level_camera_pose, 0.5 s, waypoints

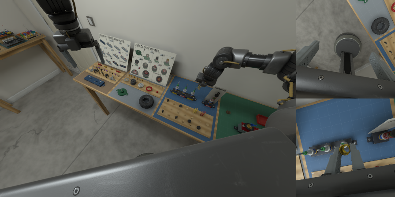R 390 531 503, 20 90 38, 88 0 -47, 21. L -264 264 384, 0 100 0, 98 0 20, 110. Base. Camera 723, 0 82 58, 100 0 0
R597633376520590538588500453021 L434566346500600500598500520110 B500500500

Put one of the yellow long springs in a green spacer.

R595633380520590539588500453011
